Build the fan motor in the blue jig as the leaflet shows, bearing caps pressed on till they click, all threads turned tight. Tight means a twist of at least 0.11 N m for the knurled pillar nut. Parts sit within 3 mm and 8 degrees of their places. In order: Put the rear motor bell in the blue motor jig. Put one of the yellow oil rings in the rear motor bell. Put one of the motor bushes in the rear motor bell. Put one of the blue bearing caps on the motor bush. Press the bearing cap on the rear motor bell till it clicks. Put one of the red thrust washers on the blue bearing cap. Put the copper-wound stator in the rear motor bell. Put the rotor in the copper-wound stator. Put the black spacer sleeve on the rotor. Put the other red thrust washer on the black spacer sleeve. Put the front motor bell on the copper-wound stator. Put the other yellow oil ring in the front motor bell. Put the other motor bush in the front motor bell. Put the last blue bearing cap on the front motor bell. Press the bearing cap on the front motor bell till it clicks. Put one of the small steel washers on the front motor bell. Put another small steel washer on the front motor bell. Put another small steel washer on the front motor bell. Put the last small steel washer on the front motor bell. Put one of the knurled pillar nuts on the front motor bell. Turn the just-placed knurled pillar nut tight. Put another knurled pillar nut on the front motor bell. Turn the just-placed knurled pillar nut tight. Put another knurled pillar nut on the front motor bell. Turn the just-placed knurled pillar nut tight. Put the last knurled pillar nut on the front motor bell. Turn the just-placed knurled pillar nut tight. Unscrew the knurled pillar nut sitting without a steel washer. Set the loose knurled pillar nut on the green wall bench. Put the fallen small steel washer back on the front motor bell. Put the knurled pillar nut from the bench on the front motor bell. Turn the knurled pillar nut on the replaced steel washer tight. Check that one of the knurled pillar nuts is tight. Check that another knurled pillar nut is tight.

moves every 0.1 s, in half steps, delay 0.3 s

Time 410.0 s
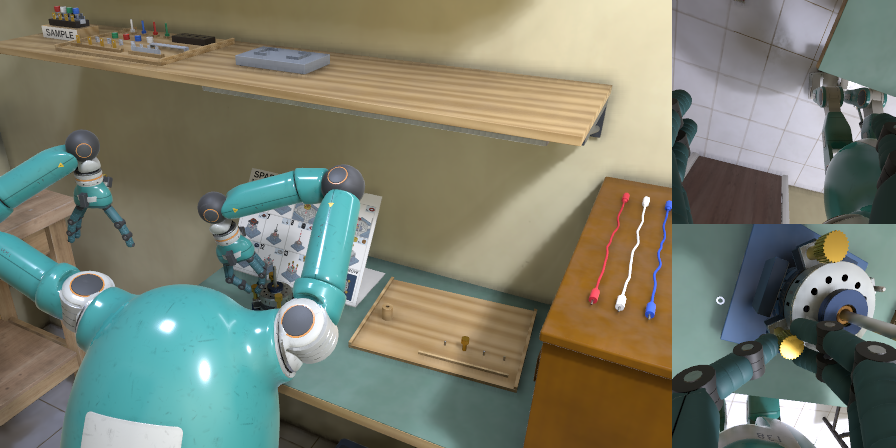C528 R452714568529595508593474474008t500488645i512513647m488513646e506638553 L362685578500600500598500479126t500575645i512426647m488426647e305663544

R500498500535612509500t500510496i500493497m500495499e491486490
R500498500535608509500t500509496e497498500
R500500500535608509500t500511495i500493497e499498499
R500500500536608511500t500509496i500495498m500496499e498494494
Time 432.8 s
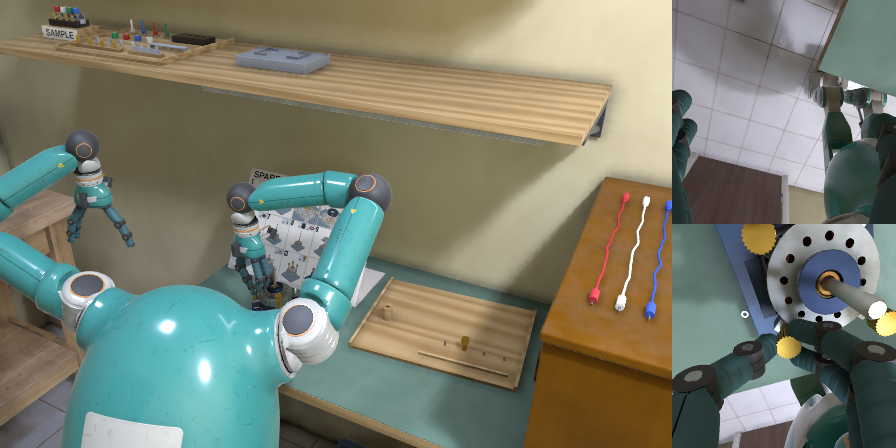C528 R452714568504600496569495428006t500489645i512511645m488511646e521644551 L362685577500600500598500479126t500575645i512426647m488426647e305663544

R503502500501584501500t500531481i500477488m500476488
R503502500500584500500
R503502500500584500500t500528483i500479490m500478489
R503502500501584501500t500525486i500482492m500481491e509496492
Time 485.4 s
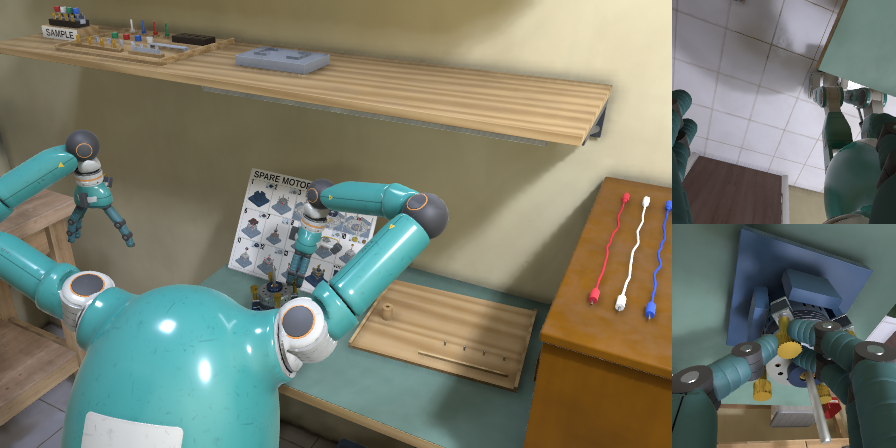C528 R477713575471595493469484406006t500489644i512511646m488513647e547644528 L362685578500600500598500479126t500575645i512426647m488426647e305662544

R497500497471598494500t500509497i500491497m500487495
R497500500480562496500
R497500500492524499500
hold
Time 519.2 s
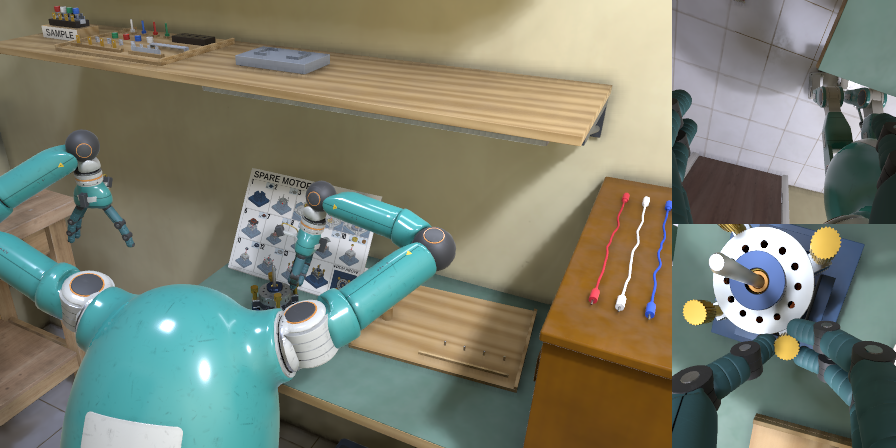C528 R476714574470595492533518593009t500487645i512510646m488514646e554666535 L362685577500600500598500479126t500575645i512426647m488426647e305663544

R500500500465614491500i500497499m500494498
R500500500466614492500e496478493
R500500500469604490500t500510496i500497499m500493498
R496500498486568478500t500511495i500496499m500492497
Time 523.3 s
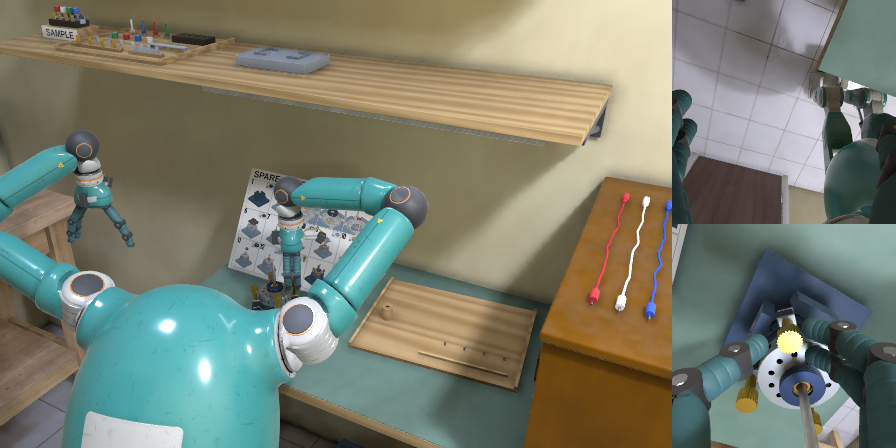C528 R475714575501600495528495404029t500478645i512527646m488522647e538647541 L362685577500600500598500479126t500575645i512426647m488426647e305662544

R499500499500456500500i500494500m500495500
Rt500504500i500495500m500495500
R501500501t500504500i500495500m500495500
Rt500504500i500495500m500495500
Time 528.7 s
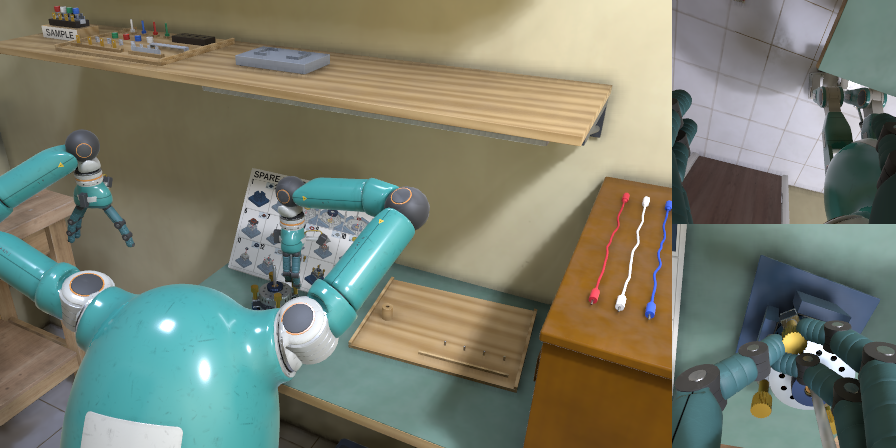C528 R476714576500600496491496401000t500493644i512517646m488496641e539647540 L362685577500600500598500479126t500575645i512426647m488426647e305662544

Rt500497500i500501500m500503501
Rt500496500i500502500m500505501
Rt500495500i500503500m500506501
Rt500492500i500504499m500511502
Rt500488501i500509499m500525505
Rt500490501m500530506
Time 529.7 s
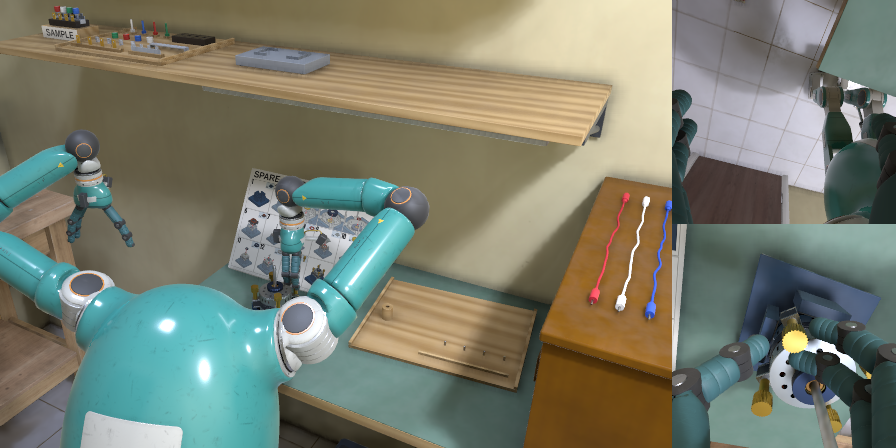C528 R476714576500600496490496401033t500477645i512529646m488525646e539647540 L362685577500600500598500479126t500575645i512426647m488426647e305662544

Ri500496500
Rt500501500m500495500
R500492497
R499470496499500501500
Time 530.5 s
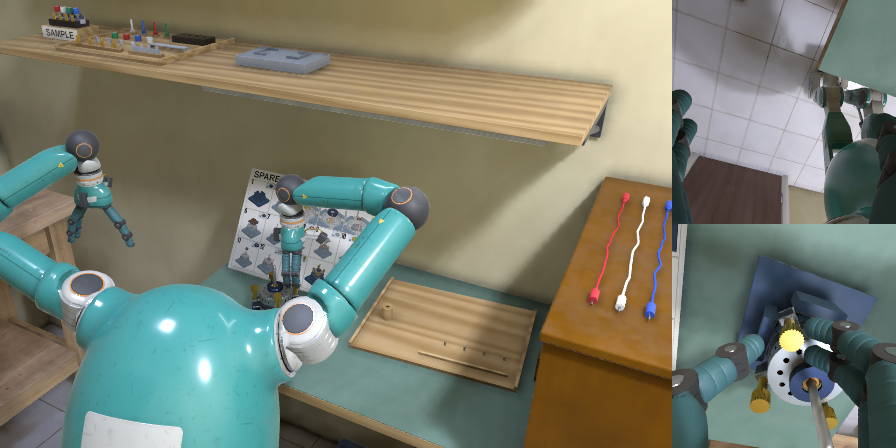C528 R476710575499600495491495401029t500477645i512522646m488522647e539645539 L362685577500600500598500479126t500575645i512426647m488426647e305662544

R403486471499426499500e431482540
R411524475499432499500e436500546
R436550482500450500500e455514540
R465554491500472500500
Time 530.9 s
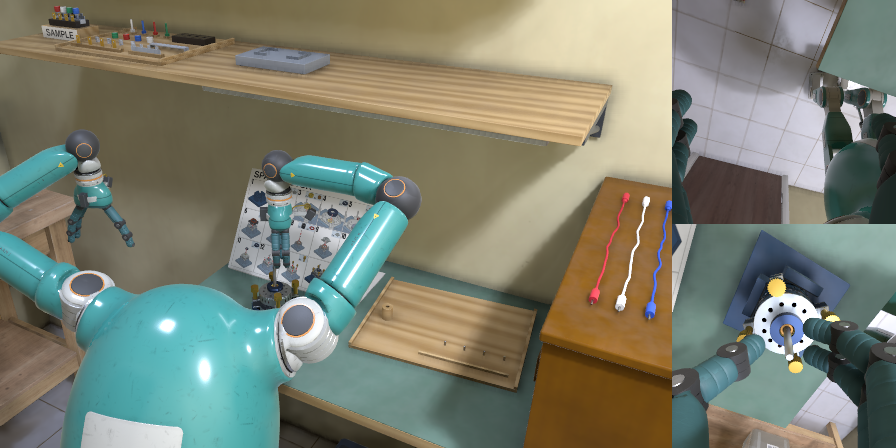C528 R464696571501600496522496403028t500477645i512522646m488522647e528639543 L362685577500600500598500479126t500575645i512426647m488426647e305662544

R486546496
R497524500500498503500
hold
hold
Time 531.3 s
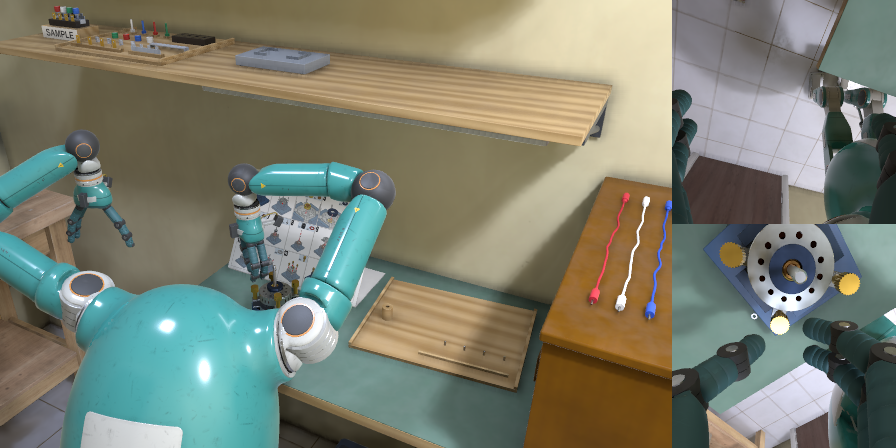C528 R452706568503600496552495415028t500477645i512522646m488522647e522642550 L362685577500600500598500479126t500575645i512426647m488426647e305662544

R503512503
R502526506
R501530504500500497500
R501528501
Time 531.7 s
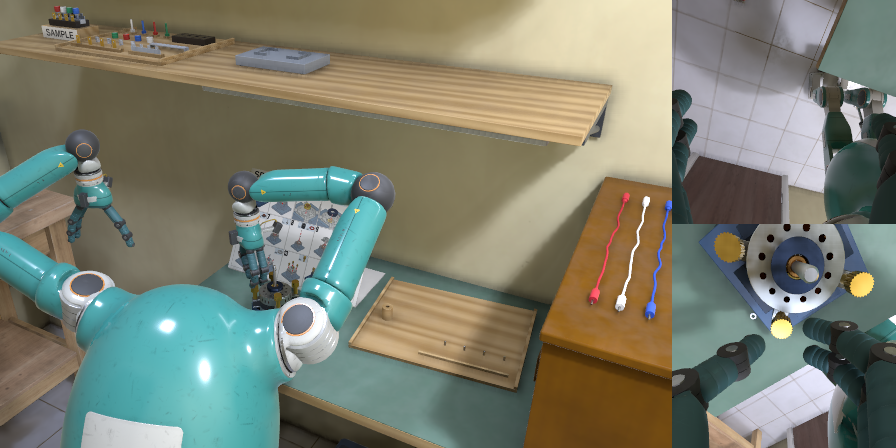C528 R452708568502600496552495415028t500477645i512522646m488522647e522643550 L362685577500600500598500479126t500575645i512426647m488426647e305662544

R500516500500500500500
hold
hold
Rt500504500i500496500m500495500
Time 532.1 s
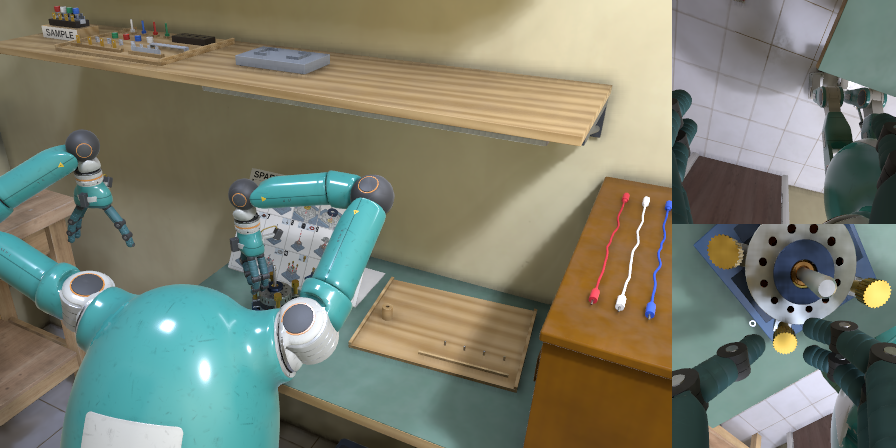C528 R453714569503600496552495415028t500477645i512522646m488522647e522646552 L362685577500600500598500479126t500575645i512426647m488426647e305662544

Ri500495500
Rt500505500m500494500
Rt500505500i500495500m500494500
Rt500504500i500495500m500494500
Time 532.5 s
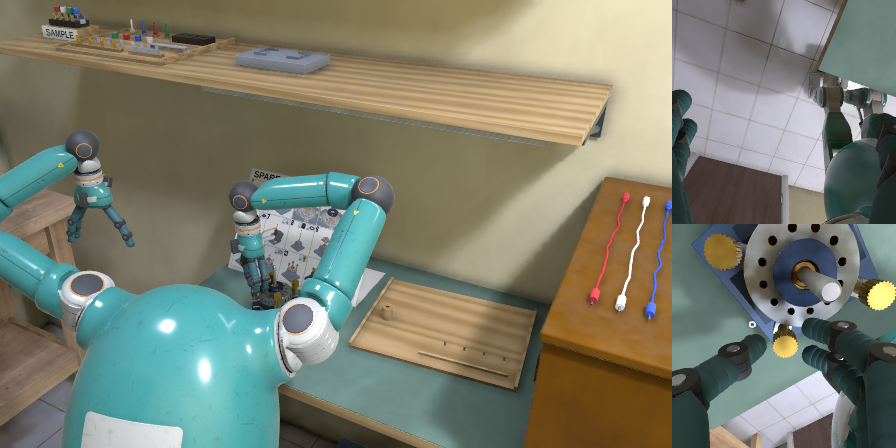C528 R453714569503600496552495415022t500480645i512519646m488519647e522646552 L362685577500600500598500479126t500575645i512426647m488426647e305662544

Rt500505500i500495500m500494500
Rt500499500i500495500m500494500
Rt500499500i500495500m500499499
Ri500495500
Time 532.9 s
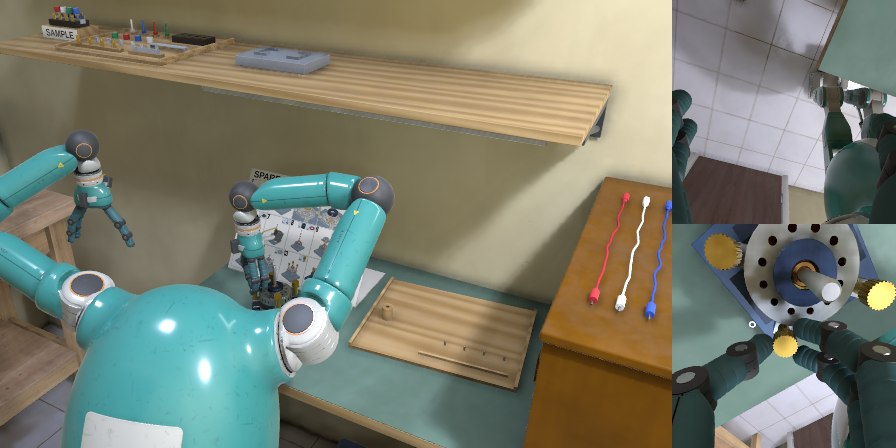C528 R453714569503600496552495415011t500485646i512513647m488512647e522646552 L362685577500600500598500479126t500575645i512426647m488426647e305662544

Rt500508497i500496498m500494497
Rt500519491i500489494m500485494
Rt500523489i500485492m500481492
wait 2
R500502500500504500500t500521489m500482492
R500504500500514500500t500522489i500486493
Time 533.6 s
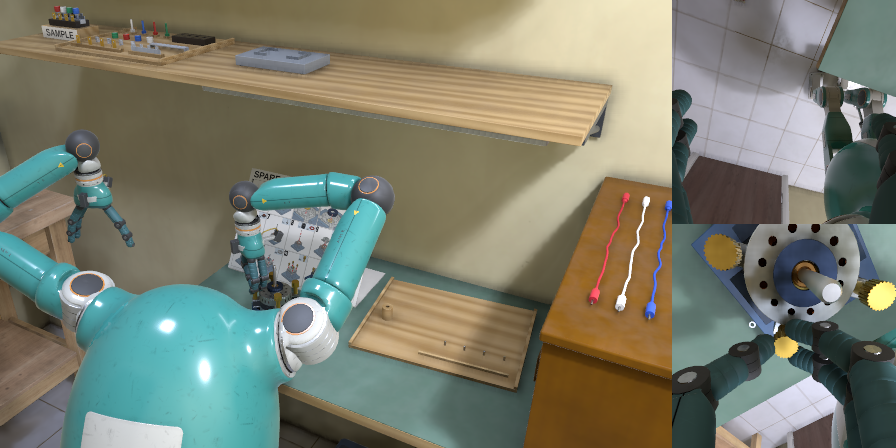C528 R453714569503600496552495415006t500487645i512509645m488510646e522646552 L362685577500600500598500479126t500575645i512426647m488426647e305662544

R501504501500540500500
R503504500501566501500t500524487i500484492m500479490e502482487
R503504500501580501500t500527485i500482491m500476488
R503502500500578500500t500529482i500481490m500473486
R503502500500560500500i500483491
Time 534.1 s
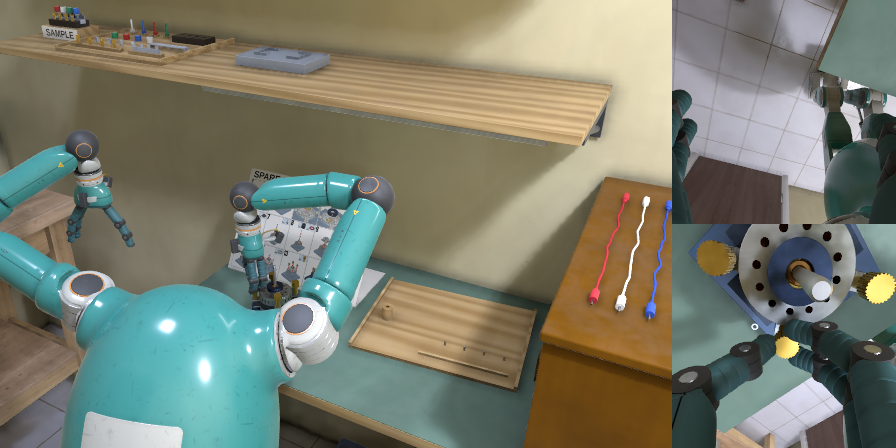C528 R453714569501600495527495404005t500487644i512508645m488511646e522644551 L362685577500600500598500479126t500575645i512426647m488426647e305662544

R500502500500540500500i500485492m500471485
R500502500501530499500m500470484
R500502500501528499500
R500500500500528500500t500528483i500488493
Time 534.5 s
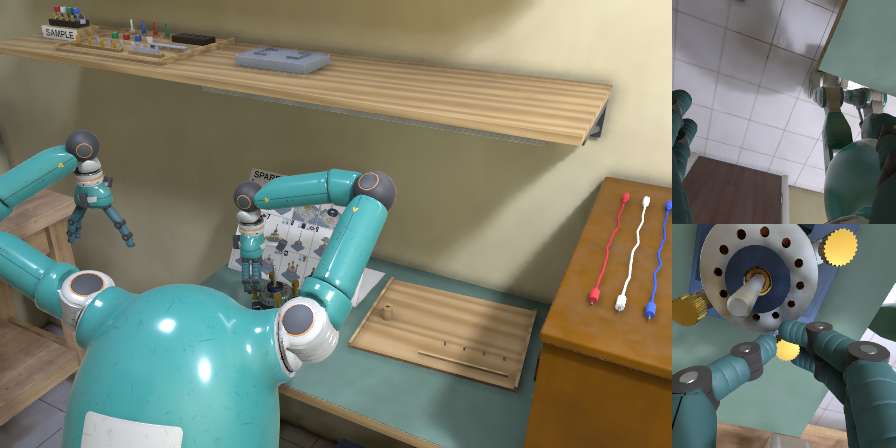C528 R453714569499600495485495401003t500488644i512504644m488512647e523641548 L362685577500600500598500479126t500575645i512426647m488426647e305662544

R500500500500530500500e499486490
R501500499501550501500
R500500500500496500500t500527484i500490495m500468483
Ri500492496m500467482
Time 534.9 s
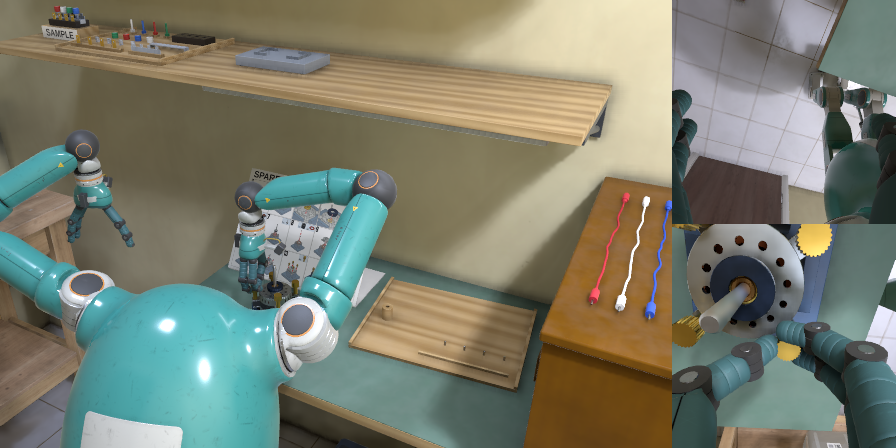C528 R453714569498600495463494407002t500489643i512502643m488512647e523640547 L362685577500600500598500479126t500575645i512426647m488426647e305662544

Ri500495498
hold
hold
R499500499501512499500t500525485i500496498m500468482
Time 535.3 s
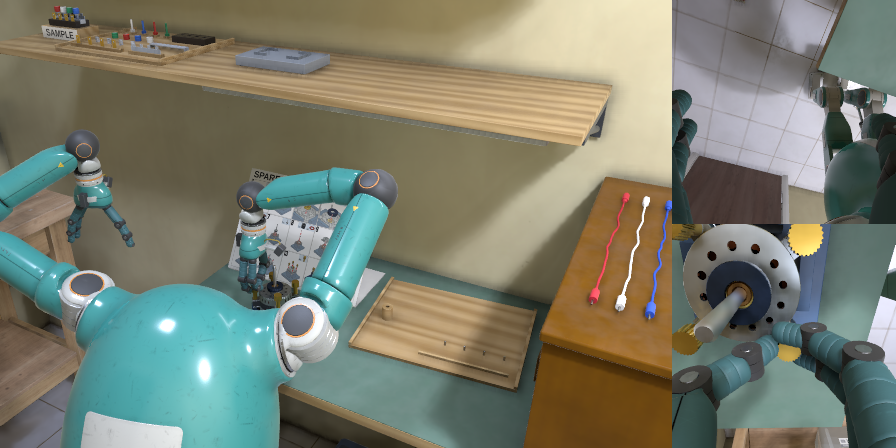C528 R454714569497600495464494407000t500489643i512500642m488513647e523640547 L362685577500600500598500479126t500575645i512426647m488426647e305662544

R499500499501524499500t500522488i500499500m500470484
R499500499501526499500t500520490i500501501m500472485
R500500500501524499500t500523487i500499500m500469483
R499502501500516500500t500526485i500497499m500467481
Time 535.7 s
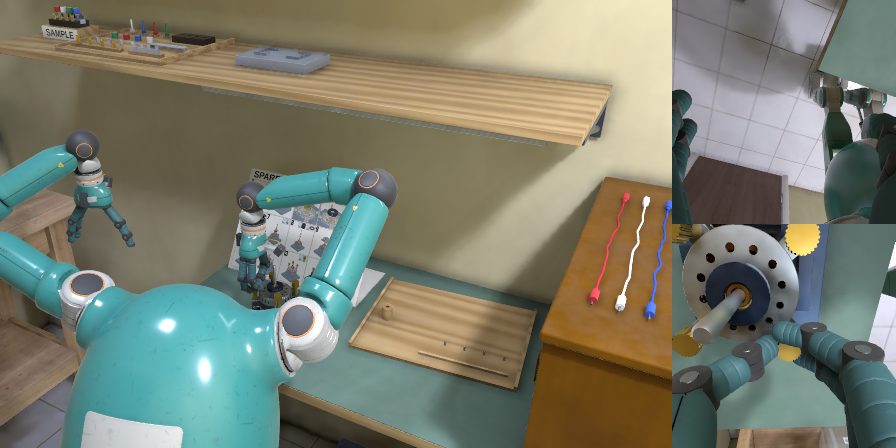C528 R454714569497600495456495410000t500489643i512500642m488513647e523639547 L362685577500600500598500479126t500575645i512426647m488426647e305662544

Rt500528484m500465480
hold
Rt500528483m500465479
R497500500500498497500
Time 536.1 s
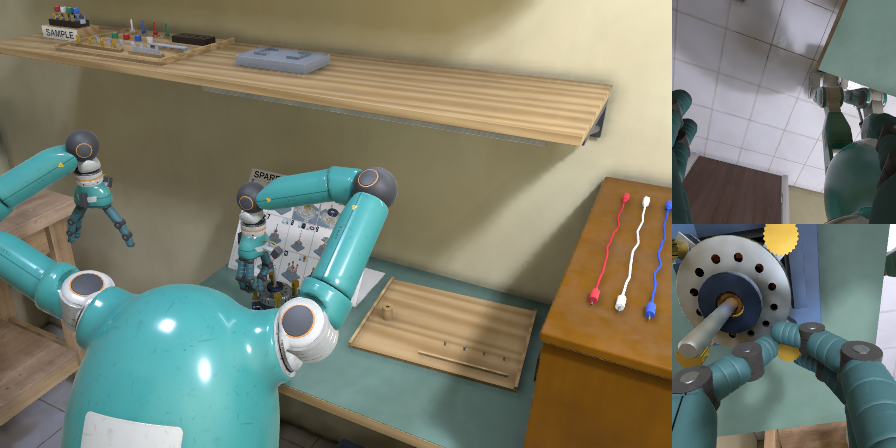C528 R454714569497600496447495416000t500489644i512499642m488513647e523638546 L362685577500600500598500479126t500575645i512426647m488426647e305662544

R497500500500486497500
R497498500500476500500
R497498500500482500500
hold
hold
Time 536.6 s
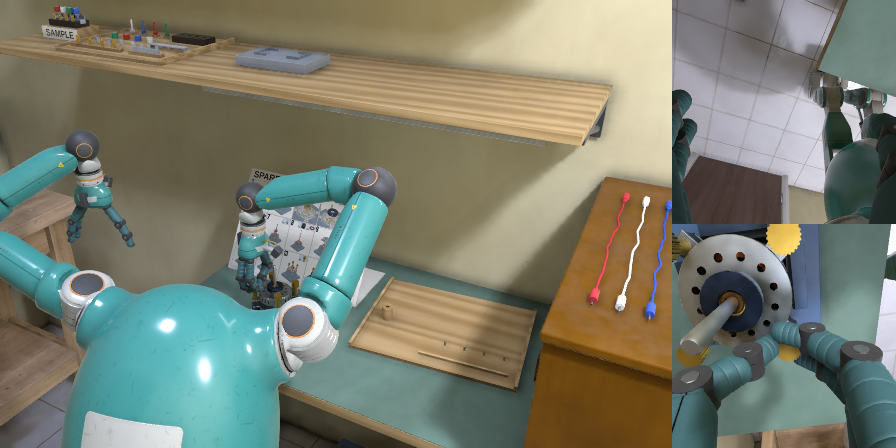C528 R454714569498600496455495411000t500489644i512500643m488513647e523639547 L362685578500600500598500479126t500575645i512426647m488426647e305662544

R497498497500496500500t500525485i500499500m500469483
R499498496500492500500t500521489i500504502m500472486
R500498494500492500500t500518491i500507503m500475487
R500498494500492500500t500515493i500508503m500476488
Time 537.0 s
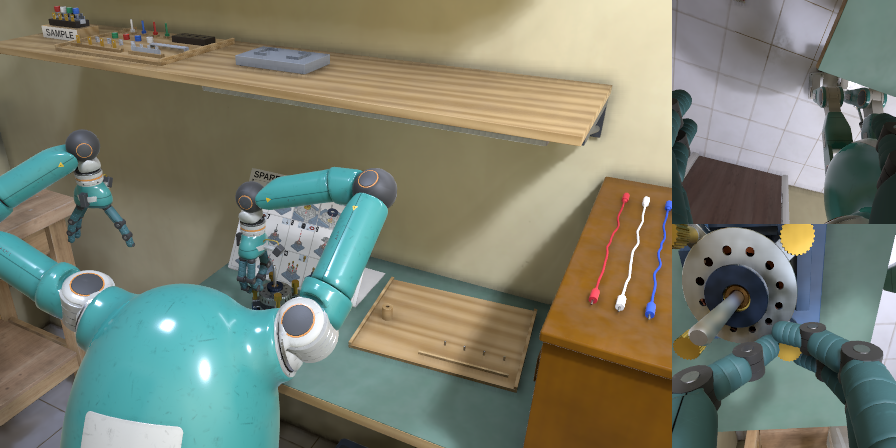C528 R454714569498600495457495410000t500489644i512500643m488513647e523639547 L362685577500600500598500479126t500575645i512426647m488426647e305662544

R500498494t500512495i500510504m500478490
Rm500479490
hold
Rt500512495
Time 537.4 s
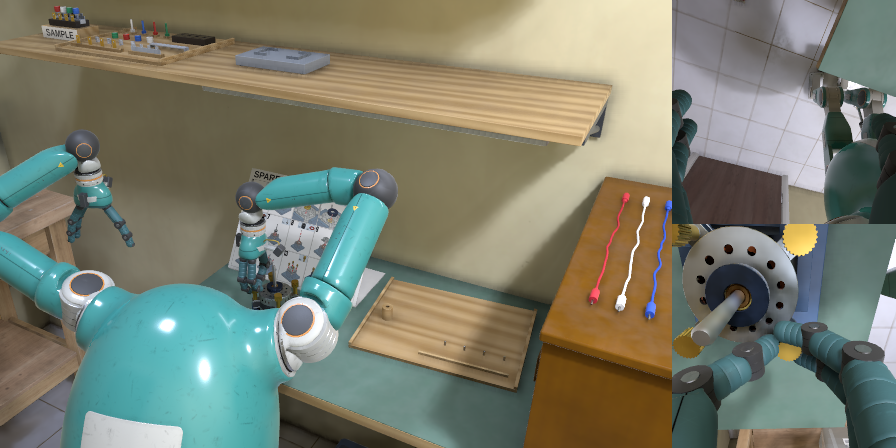C528 R454714568498600495462495408002t500489644i512501643m488513648e523640547 L362685578500600500598500479126t500575645i512426647m488426647e305662544

hold
Rt500511495m500481491
R502500496499496499500
R503500495
R505498493500496500500t500510496
R504498496500496500500i500507503
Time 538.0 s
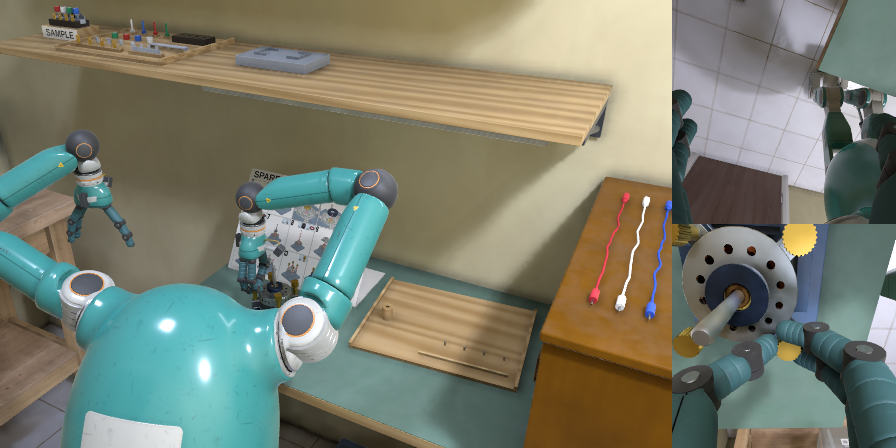C528 R454714568498600495464495407003t500488644i512503644m488514648e523640547 L362685578500600500598500479126t500575645i512426647m488426647e305662544

hold
Rt500508497i500508503m500482493
Rt500509496m500481492
Ri500507503
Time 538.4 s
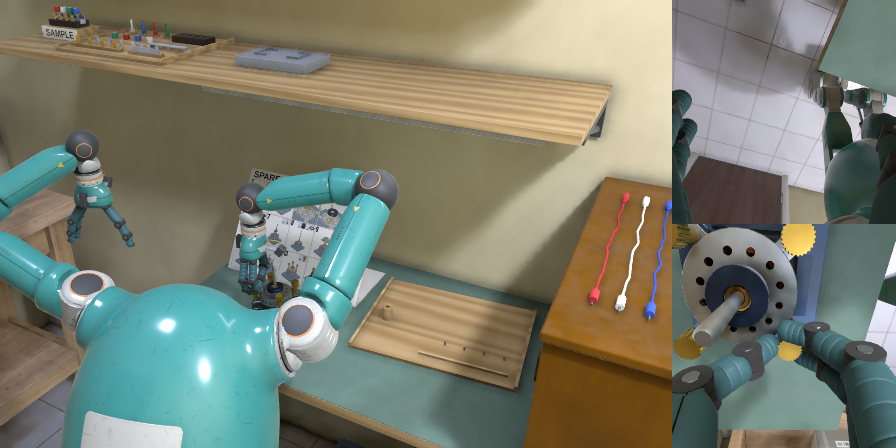C528 R454714567498600495465495406003t500489644i512504645m488514648e524640547 L362685577500600500598500479126t500575645i512426647m488426647e305662544

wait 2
R501498499500502500500
R501498501
hold
Rt500508497m500482492
hold
Rt500509496m500480491
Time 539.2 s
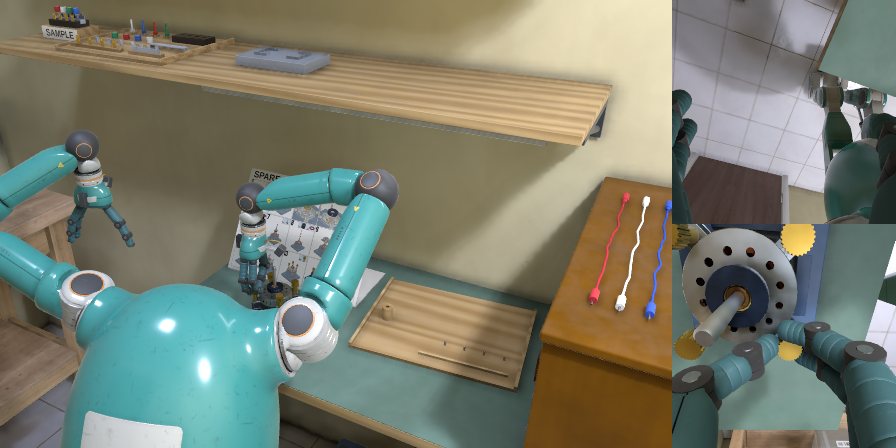C528 R454714568498600495465495407003t500489644i512504645m488514648e524640547 L362685577500600500598500479126t500575645i512426647m488426647e305662544

Rt500505497i500507502m500484493
Rt500503499i500504502m500490497
Rt500501500i500501500m500498499
Rt500499500m500501500
Rt500498500i500503500m500502500
Rt500496499i500505500m500502499
Rt500493500i500511501m500504499
Rt500491501i500519502m500506498
Ri500520502
Ri500512501m500502499
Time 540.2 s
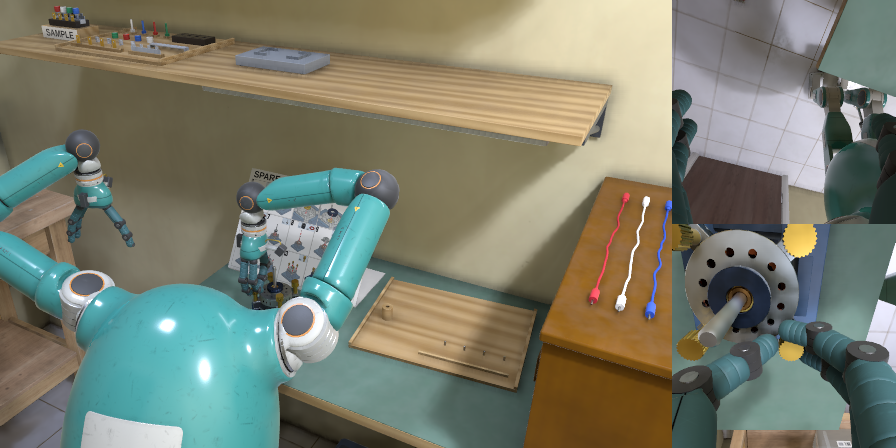C528 R454714568498600495465495407010t500486644i512506644m488519648e524640547 L362685577500600500598500479126t500575645i512426647m488426647e305662544

Rt500498500i500502500m500499499
R500492500501502499500i500498500m500499500
R499474499m500499500
R496452498501500499500t500492500i500506500m500507500
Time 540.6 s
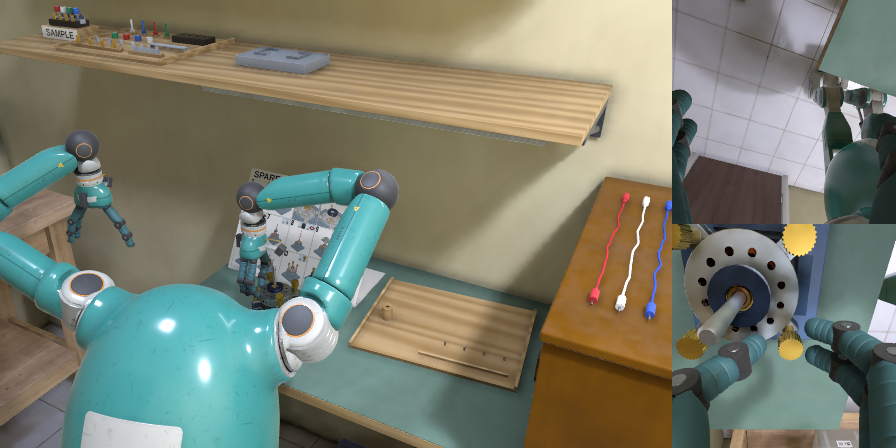C528 R454714568498600495465495407029t500478645i512525646m488524647e524640547 L362685577500600500598500479126t500575645i512426647m488426647e305662544

R492436497503500500500t500489500i500510500m500510500
R485424495504500499500e492486494
R479414494e487496503
R479418494501500499500e481492503
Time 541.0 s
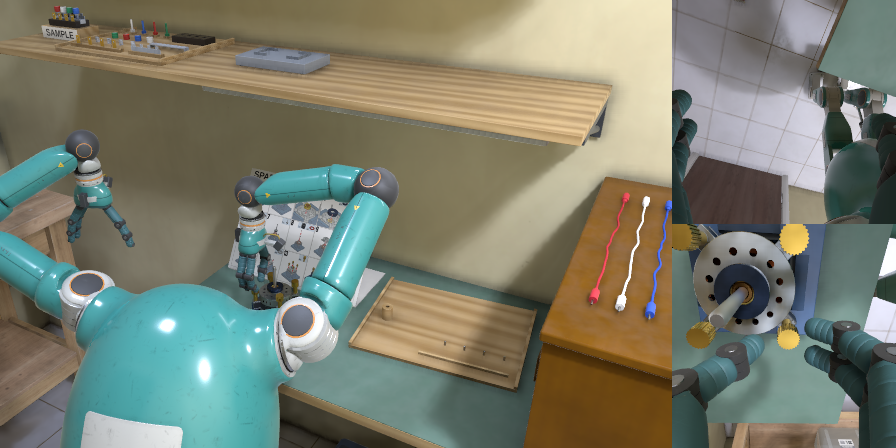C528 R454707568499600496464496407036t500473645i512526646m488526647e523636544 L362685577500600500598500479126t500575645i512426647m488426647e305662544

R483432496503500497500
R489454496
R493480498
hold
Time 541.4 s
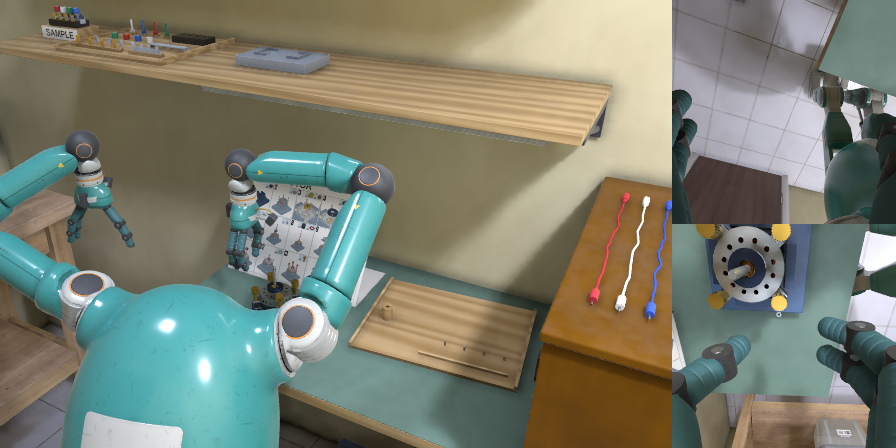C528 R449688567500600500464500407049t500466645i512533646m488532647e520634544 L362685578500600500598500479126t500575645i512426647m488426647e305662544

R500500500
hold
R503496500
R504484502499502501500
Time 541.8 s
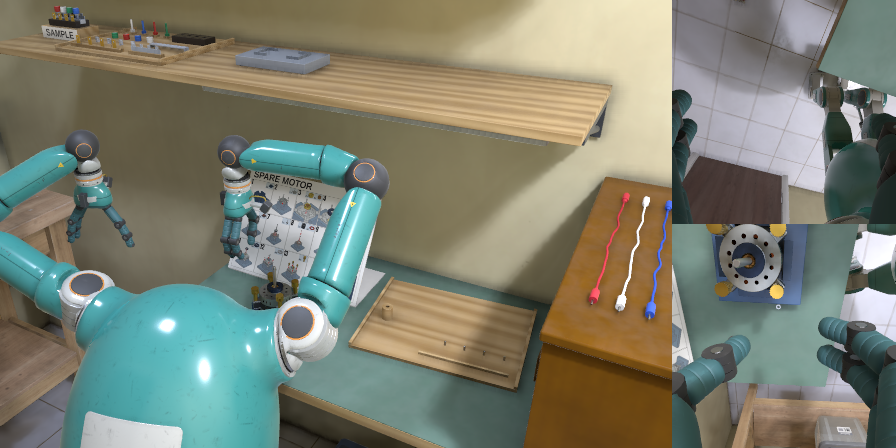C528 R449685566501600500464500407050t500466645i512533646m488533647e519633544 L362685577500600500598500479126t500575645i512426647m488426647e305662544

R507486502499506501500t500506500i500494500m500493500
R510516502499510501500t500503500i500499500m500499500
R513546502497512503500t500505499i500496499m500496499
R514566504496514504500t500505500i500495500m500495500
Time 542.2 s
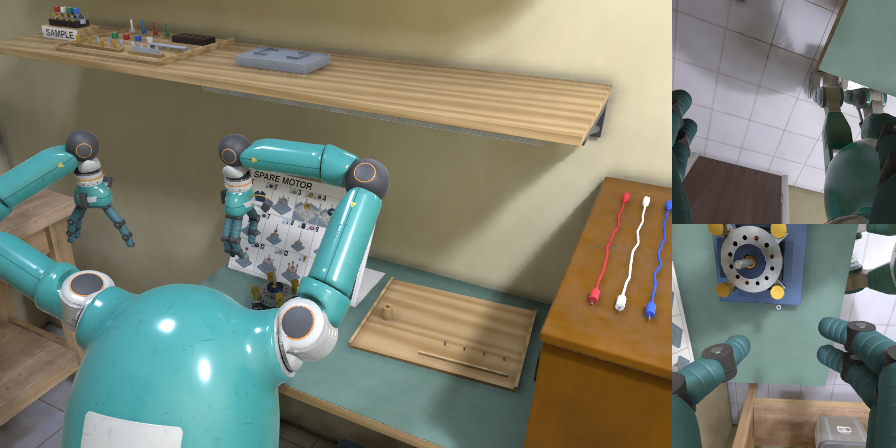C528 R449683567500600499463499407049t500466645i512533646m488532647e519632543 L362685577500600500598500479126t500575645i512426647m488426647e305662544

R514572504497512503500i500496500
R511574504499510501500t500504501i500496501
R507568502499508501500t500504500i500496500m500496500
R506556500t500503500i500496500
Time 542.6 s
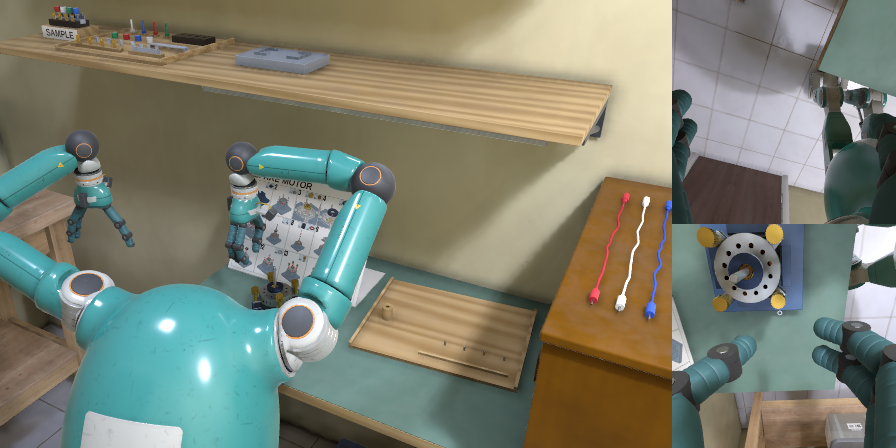C528 R452695567498600497454496411036t500474645i512527646m488526646e524637545 L362685577500600500598500479126t500575645i512426647m488426647e305662544

R503538500499502501500t500505498i500497499m500496499
R500518500t500501500i500499500m500499500
R500504500t500503500i500498500m500498500
R500500500t500507498i500495499m500495499
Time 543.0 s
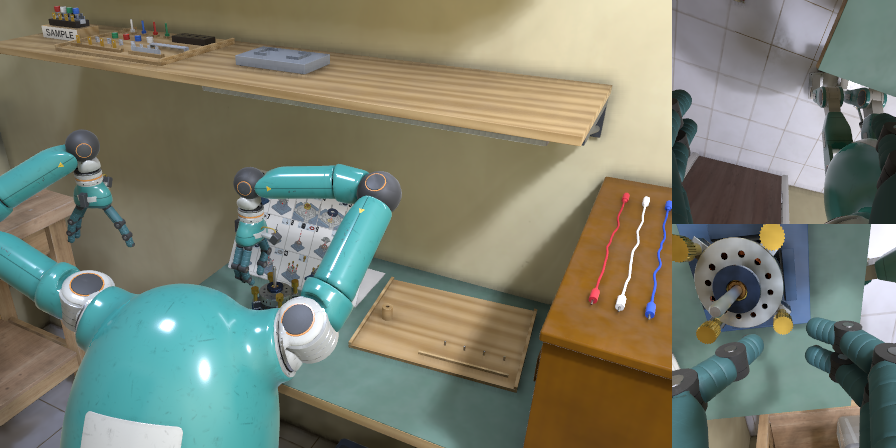C528 R453707567497600496450495413029t500477645i512523646m488522646e526642548 L362685577500600500598500479126t500575645i512426647m488426647e305662544

Rt500499500i500499500m500500501
R500504500m500502501
R500516500i500502501e496498501
R500528500m500501500
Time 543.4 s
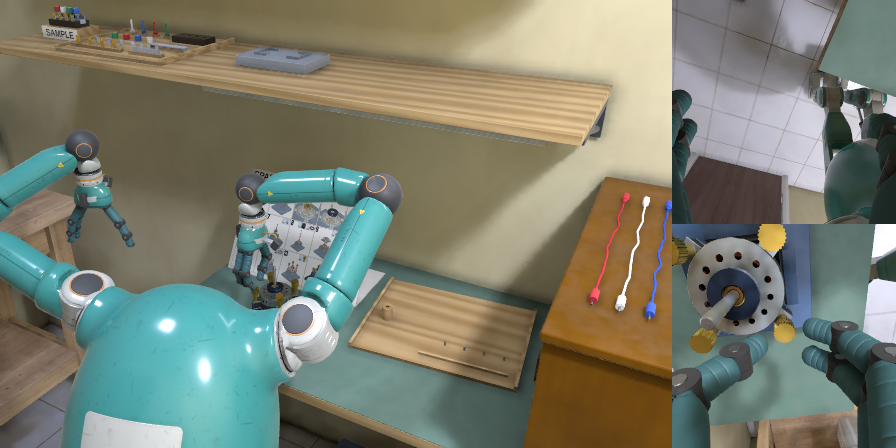C528 R453708567497600496450495414020t500482644i512520646m488519646e526643548 L362685577500600500598500479126t500575645i512426647m488426647e305662544

R501530501501500499500t500499501
R501524501
R500512500
hold
